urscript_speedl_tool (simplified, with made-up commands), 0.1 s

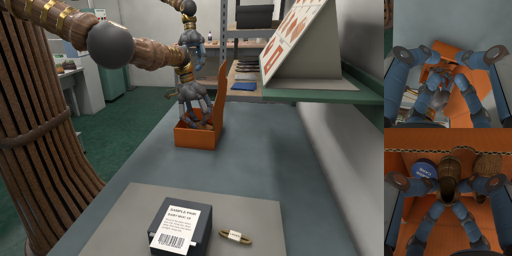R 21 426 930, 26 95 -16, 84 -14 52, 36, tips 0 -32 178, 31 3 177, -1 23 174, -23 1 174. L 0 251 1210, 6 95 -30, 57 21 79, 40, tips 0 30 179, 30 0 179, 0 -30 179, -30 0 179. Base. Camera 500, -2 44 90, 100 4 0

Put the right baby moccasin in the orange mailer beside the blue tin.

right: speedl(in_tool([0.003, -0.007, 0.070, 0.00, 0.00, 0.00]), a=5)
right: rq_move(228)
right: set_thumb([0.000, 0.000, 0.000])
right: set_index([0.000, 0.000, 0.000])
right: set_middle([-0.003, 0.024, 0.016])
right: set_ring([0.021, -0.016, -0.011])
left: speedl(in_tool([0.002, 0.004, 0.000, 0.00, 0.00, 0.00]), a=5)
left: rq_move(203)
left: set_thumb([0.000, 0.000, 0.000])
left: set_index([0.000, 0.000, 0.000])
left: set_middle([0.000, 0.000, 0.000])
left: set_ring([0.000, 0.000, 0.000])
set_base([0.000, 0.000, 0.00])
